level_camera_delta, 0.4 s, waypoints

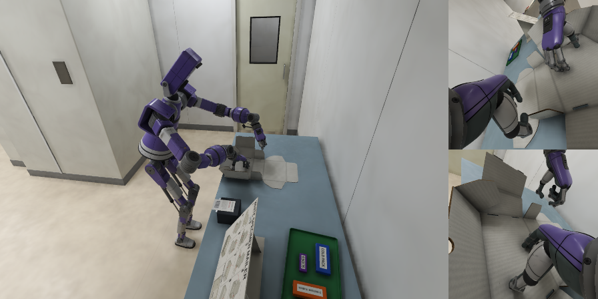R 64 978 1286, 1 100 1, 84 -1 54, 76, tips 16 1 124, 20 89 126, 4 96 125, -13 95 122. L 228 901 1408, 27 96 -6, -13 10 99, 15, tips 17 -26 106, 17 -69 108, 6 -43 74, -10 -40 66. Base. Camera 995, -2 54 84, 100 4 0

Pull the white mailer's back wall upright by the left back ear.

R496519497499500501503t499499500i500504500m500500500r500500500 L509550500500500500496t500497500i501504500m500500500r500500500 B500500500
